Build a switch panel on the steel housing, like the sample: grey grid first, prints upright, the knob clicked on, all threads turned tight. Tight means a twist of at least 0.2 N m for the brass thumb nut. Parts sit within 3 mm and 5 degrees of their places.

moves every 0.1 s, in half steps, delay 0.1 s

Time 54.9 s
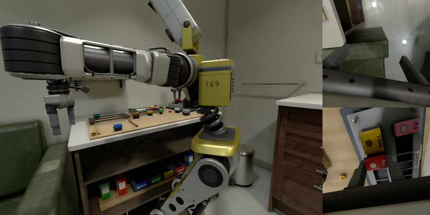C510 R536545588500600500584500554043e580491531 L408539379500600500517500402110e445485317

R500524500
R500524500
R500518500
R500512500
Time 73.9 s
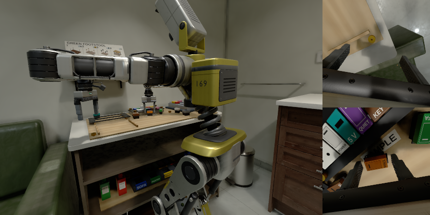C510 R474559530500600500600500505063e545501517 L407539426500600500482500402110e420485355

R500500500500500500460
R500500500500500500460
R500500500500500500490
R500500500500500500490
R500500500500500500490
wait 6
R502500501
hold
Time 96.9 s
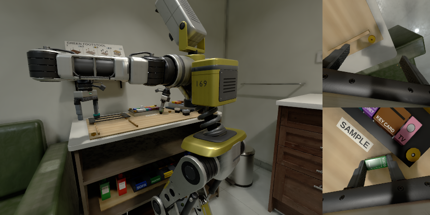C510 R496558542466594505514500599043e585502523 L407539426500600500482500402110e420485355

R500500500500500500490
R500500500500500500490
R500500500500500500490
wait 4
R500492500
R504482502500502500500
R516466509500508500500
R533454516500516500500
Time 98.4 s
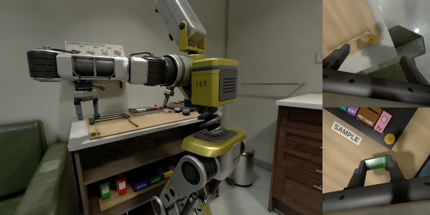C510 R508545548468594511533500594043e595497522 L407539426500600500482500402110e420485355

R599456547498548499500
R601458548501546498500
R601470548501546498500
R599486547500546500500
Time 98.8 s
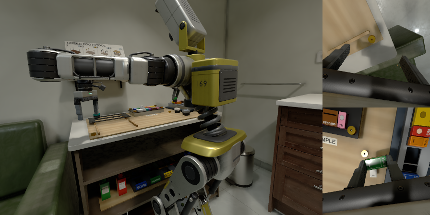C510 R527536557472594520560501580043e609492517 L407539426500600500482500402110e420485355

R585508539500540500500
R564524528500530500500
R534526516501516498500
R512520507
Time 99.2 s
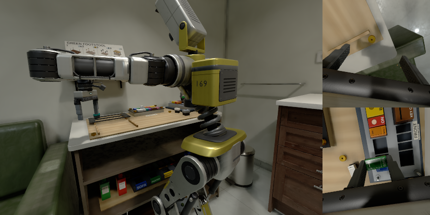C510 R548536567481594528583500556043e618492512 L407539426500600500482500402110e420485355

hold
R500502500500500500500
R500500500
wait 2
R500506500
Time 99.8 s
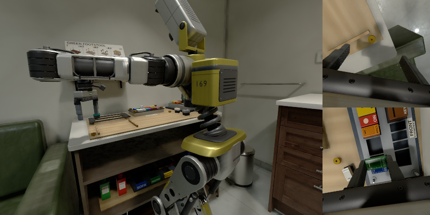C510 R549539568482594529584500554043e619492511 L407539426500600500482500402110e420485355

R500516500
R500524500
R500528500
R498528499
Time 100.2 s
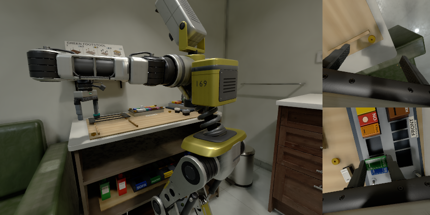C510 R549542568482594529584500554043e619492511 L407539426500600500482500402110e420485355

R498528499
R500526500
R500524500
R500518500499500502500
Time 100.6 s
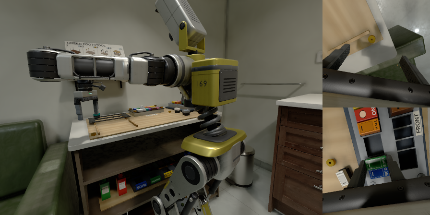C510 R549547568482594529584500554043e619494511 L407539426500600500482500402110e420485355

R500514500
hold
hold
hold
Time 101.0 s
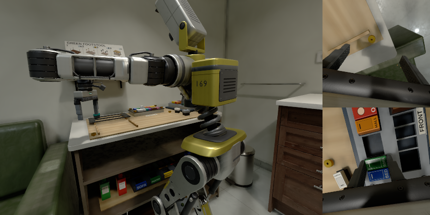C510 R549550568481594529584501554043e619494511 L407539426500600500482500402110e420485355

R500500500
hold
hold
hold
R500500500500500500510
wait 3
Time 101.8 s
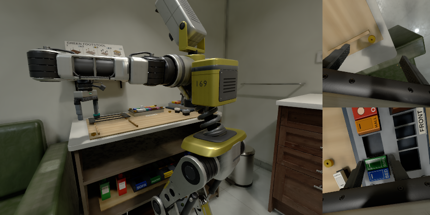C510 R549550568481594528584501554053e619494511 L407539426500600500482500402110e420485355

R500498500
R500494500
R500482500
R500468500
R495458491499498497500
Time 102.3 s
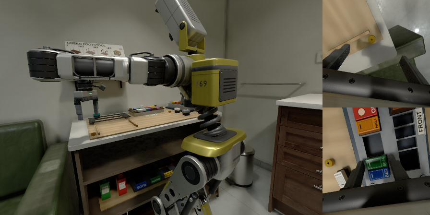C510 R549549568481594529584501554053e619494511 L407539426500600500482500402110e420485355

R484456470493492495500
R471458445489486491500
R460468419484480487500
R451478404482476486489
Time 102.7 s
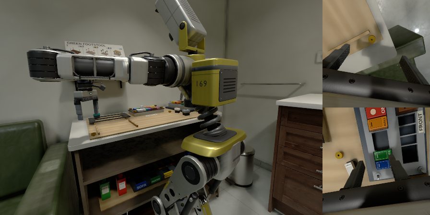C510 R546539561483596524581500558053e617492512 L407539426500600500482500402110e420485355

R449482399481474483500
R450488400482474482500
R453500403482476482500
R462510419485480485500e448502522
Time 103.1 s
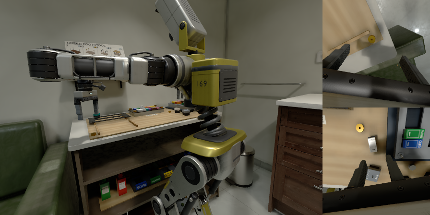C510 R535535540492599508569499573042e608493518 L407539426500600500482500402110e420485355

R474518446491486490500e469500513
R487520473495492496500
R496512490
hold
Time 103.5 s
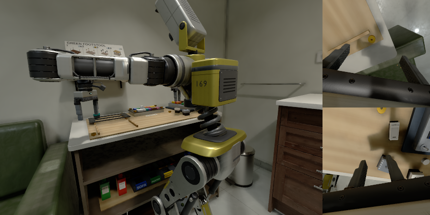C510 R529538528500600500560500580042e601493521 L407539426500600500482500402110e420485355

hold
R499500502
B500500503
B500500509
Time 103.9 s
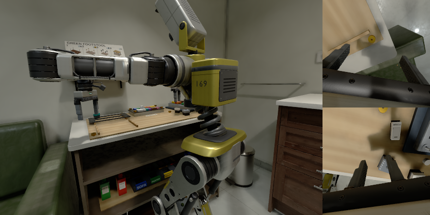C510 R529539527500600500560500580042e601494521 L407539426500600500482500402110e420485355

B500500517
B500500524
R498500499 B500500532
L501500498 B500500539
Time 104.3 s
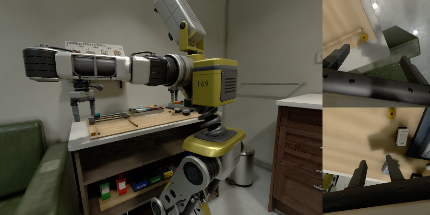C510 R522539527500600500555500583042e595494523 L406539418500600500488500401110e422485350

B500500545
L499500497 B500500551
B500500558
B500500563
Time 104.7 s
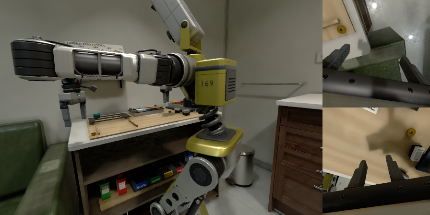C510 R505539523500600500543500590042e579494530 L405539398500600500502500400110e431485334

R498500499 B500500568
B500500572
B500500576
B500500578
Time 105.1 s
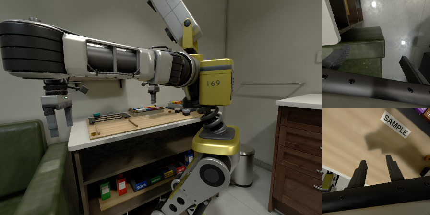C510 R481539512500600500523500597042e553494535 L410539370500600500523500403110e448485313

L501500498 B500500581
B500500583
B500500584
B500500584
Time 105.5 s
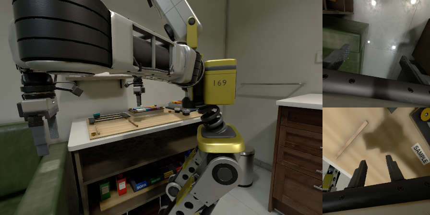C510 R460539497500600500502500600042e521494534 L420539343500600500544500410110e473485293

B500500583
B500500582
B500500580
B500500578
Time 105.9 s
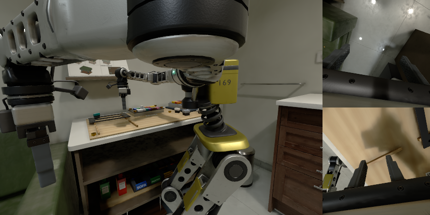C510 R437539471500600500474500596042e490494525 L443539312500600500567500426110e503485280

B500500575
B500500571
L499500502 B500500566
B500500561
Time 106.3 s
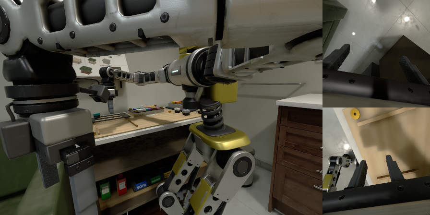C510 R425539446500600500453500588042e464494510 L466539292500600500582500442110e533485275

B500500556
B500500550
B500500543
B500500536
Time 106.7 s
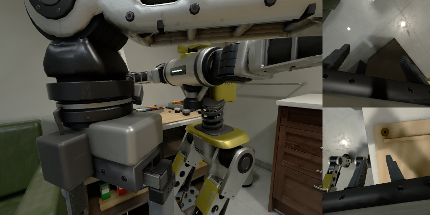C510 R420539427500600500439500579042e447494495 L486539282500600500590500457110e555485275

R501500503 B500500529
L497500501 B500500522
B500500515
R499500502 L497500501 B500500507
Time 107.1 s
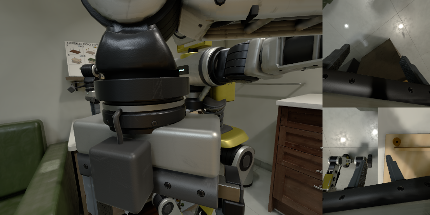C510 R419539417500600500433500574042e440494487 L496539278500600500593500464110e567485277

B504500502
B514500500
B528500500
B541500499
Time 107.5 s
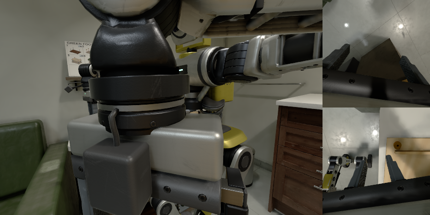C510 R416538415500600499432500574042e437494484 L493539276500600500594500465110e567485276

B550500499
B557500500
B562500500
B563500500
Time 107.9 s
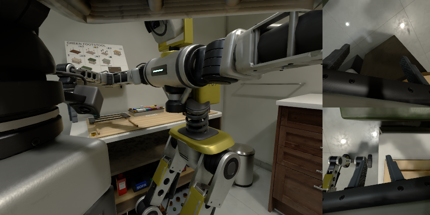C510 R396539404500600500432500574042e419494475 L473539265500600500594500465110e548485266

B562500500
B557500500
B550500500
B540500500
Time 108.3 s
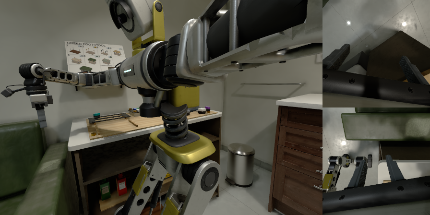C510 R373539391500600500432500574042e395494462 L450539252500600500594500465110e525485254

B529500500
B516500500
B504500496
B499500485
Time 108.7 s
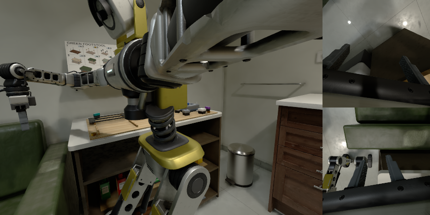C510 R363539386500600500432500574042e383494455 L440539247500600500594500465110e513485247

R502498501500500500500 B499500468
R499502502 L497500501 B500500452
L496500500 B500500441
R501500503 B500500435
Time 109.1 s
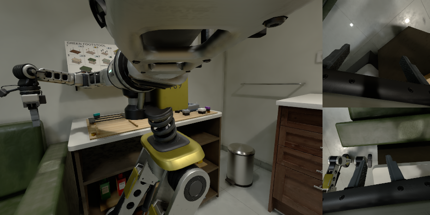C510 R365539397500600500439500579042e391494464 L430539252500600500590500457110e502485245

B501500434
B501500439
B500500449
B500500464
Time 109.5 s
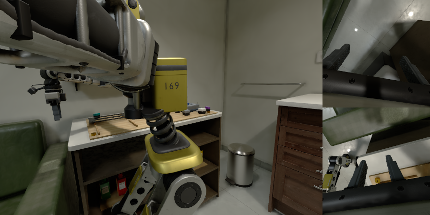C510 R373539422500600500457500590042e410494481 L405539266500600500579500439110e476485245

B500500481
R499500497 L501500498
R499500497 L503500499
L503500499
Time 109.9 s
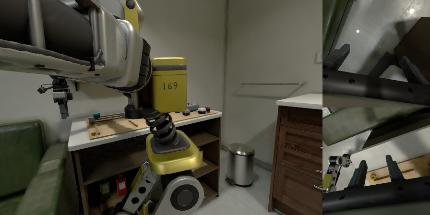C510 R375539428500600500462500592042e417494486 L400539270500600500576500435110e467485246

hold
hold
R498488514499510502500
R495476533498524506500
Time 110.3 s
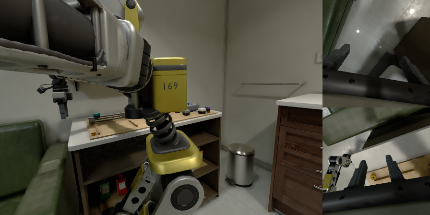C510 R375539427500600500462500592042e417494485 L400539270500600500576500435110e468485246

R492480562497546512500
R490494589498566516500
R487506605499576517500
R487512611503580519500
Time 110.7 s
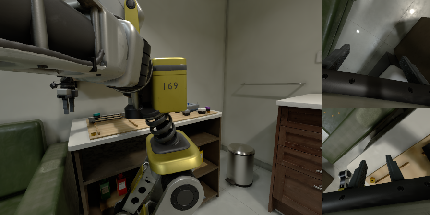C510 R373535440492600499493500600042e427492492 L400539270500600500576500435110e468485246

R486514613507582520500
R488514614508582518500
R490514615510580517500
R492514615514580514500
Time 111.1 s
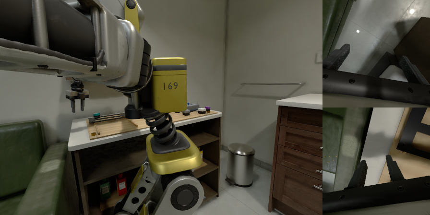C510 R370539468480597514558500581042e440491499 L400539270500600500576500435110e468485246

R493514612517578511500
R495512606516574509500
R497510592514564508500
R499510577513556505500
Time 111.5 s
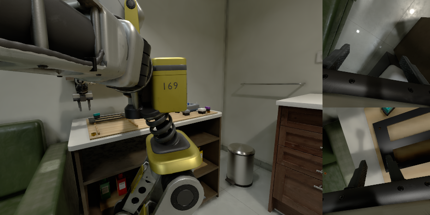C510 R369541491486593534593500537042e443491500 L400539270500600500576500435110e468485246

R498510573514552503500
R498508573514552502500
R500508578513556499500
R500510580514558497500e459506483
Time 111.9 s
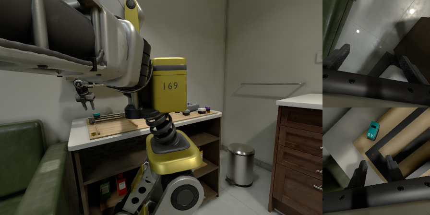C510 R369543508501589546600500498042e440492499 L400539270500600500576500435110e468485246

R501512572514552497500
R500512563512546496500
R501522555510540497500
R501526546508534497500
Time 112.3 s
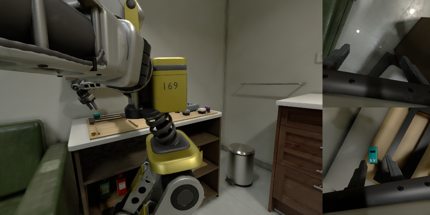C510 R369546521520585549593500464042e430494494 L400539270500600500576500435110e468485246

R500526530505522498500
R500520515504510500500
R500510504503504499500
hold
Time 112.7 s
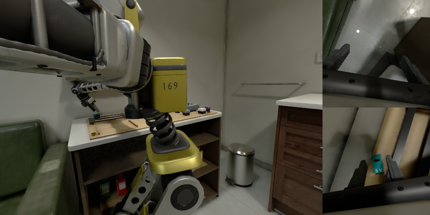C510 R369551529530582549585500447042e424497490 L400539270500600500576500435110e468485246

R500500500
hold
R500502500
R500510500
R500518500499500502500
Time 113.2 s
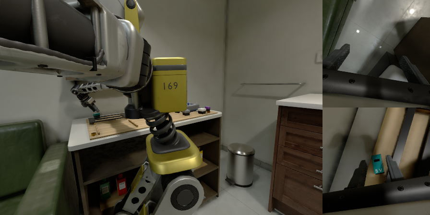C510 R369552528531582549585500447042e423497490 L400539270500600500576500435110e468485246

R500522500
R498522499
R499520497
R501514498
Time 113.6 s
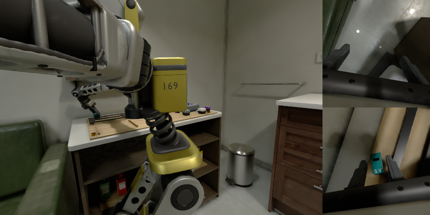C510 R369556528530582548585500447042e423499489 L400539270500600500576500435110e468485246

R500506500
hold
hold
R500500500500500500460
R500500500500500500460
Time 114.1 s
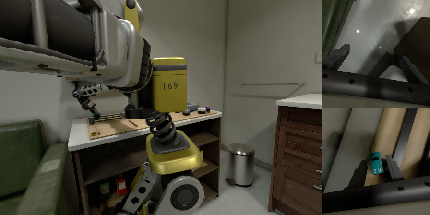C510 R369557528530582548585500447042e423499489 L400539270500600500576500435110e468485246

R500500500500500500467
hold
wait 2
R500490500
R500478500500498500500
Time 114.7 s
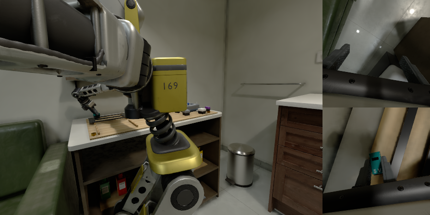C510 R369557528530582548585500447022e423499489 L400539270500600500576500435110e468485246

R498458495500494500500
R496446490500488500500
R493448475500474500500
R488462461501460498500
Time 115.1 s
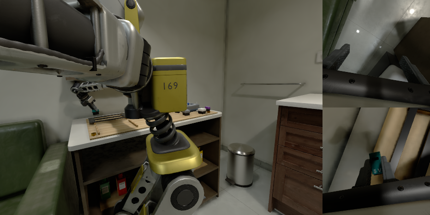C510 R369548527526582550588500453022e425497491 L400539270500600500576500435110e468485246

R482474449500448500500
R480482444500442500500
R481486440500440500500
R480488438500440500500
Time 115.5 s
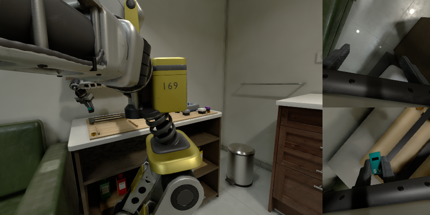C510 R365543515505582557600500491022e432494495 L400539270500600500576500435110e468485246

R481488436500438500500
R482488434500438500500
R484488433498438499500
R485488431498436499500
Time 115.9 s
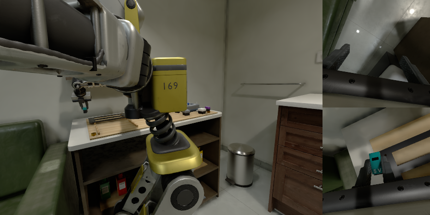C510 R361540501478582554593500537022e439492498 L400539270500600500576500435110e468485246

R486486429500434500500
R487486426500432500500
R489486416500426500500
R490484407500420500500
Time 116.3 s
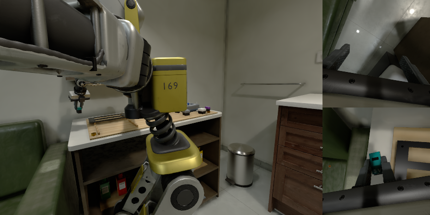C510 R358537488458582540568500573022e445491500 L400539270500600500576500435110e468485246

R494484404500418500500
R499484402498416499500
R505484403498416499500
R507482403500416500500
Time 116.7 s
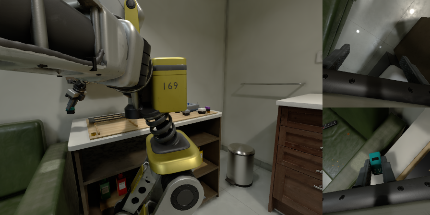C510 R357533464443582504506500600022e449489501 L400539270500600500576500435110e468485246

R512482403500416500500
R518484404500416500500
R524482406499416502500
R526484409500416500500
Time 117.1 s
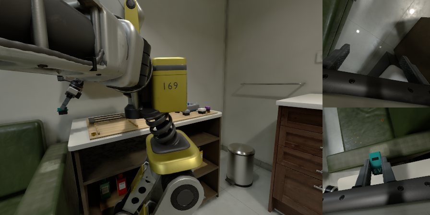C510 R360530446449582473454500589022e447489501 L400539270500600500576500435110e468485246

R532490412500416500500e454502485 Le499500502
R533498419500422500500
R526512442499442502500
R519524465500464500500
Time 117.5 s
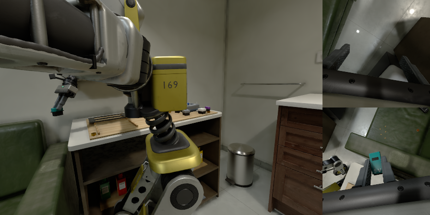C510 R366528427473582449411500546022e438490498 L400539270500600500576500435110e467485246

R511518485500482500500
hold
hold
hold
B500500505
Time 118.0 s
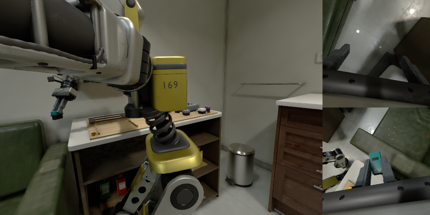C510 R369531422482582445405500530022e435492497 L400539270500600500576500435110e468485246

B500500519
R499500497 L501500498 B500500537
B500500551
L503500499 B500500558
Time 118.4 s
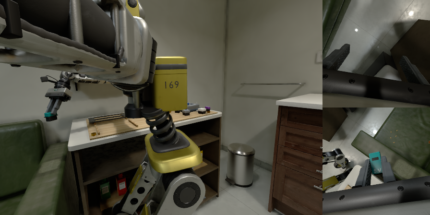C510 R365531413487582444403500523022e428492494 L408539264500600500580500441110e475485245

B500500555
B500500545
B500500528
B499500510
